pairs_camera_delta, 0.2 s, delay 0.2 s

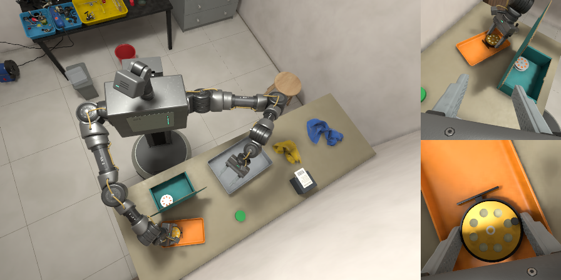R -210 538 1216, 27 36 89, -9 93 -35, 78. L 76 196 1058, -58 73 37, -75 -66 12, 60. Base. Camera 1367, 14 -34 -93

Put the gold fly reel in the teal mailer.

R: position x=+0 y=-15 z=-42 rotation rx=+0.0 ry=+0.1 rz=+0.5 grip=-7 | L: position x=+0 y=+0 z=+0 | base forward=+0 left=+0 turn_left=+0.0
